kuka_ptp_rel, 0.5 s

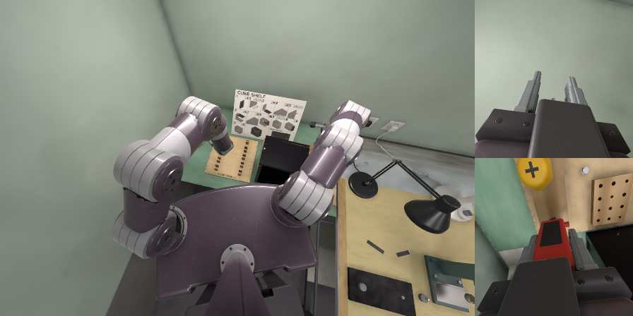R joints 47 80 14 50 -1 35 67, 400 -560 973, 0 -1 -100, -92 40 -1, 48. L joints -37 41 49 81 69 -87 -99, 526 97 1243, 85 52 0, 1 0 -100, 42. Torso joints 994. Base. Camera 2 -15 1847, 41 -7 -91, -18 -98 0

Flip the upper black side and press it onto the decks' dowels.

R: PTP_REL {A1 0.14, A2 -2.03, A3 0.47, A4 1.55, A5 0.06, A6 0.02, A7 -0.20}
R: GRIP(66.2)
L: PTP_REL {A1 -0.09, A2 -0.02, A3 -0.01, A4 0.01, A5 0.08, A6 -0.03, A7 -0.03}
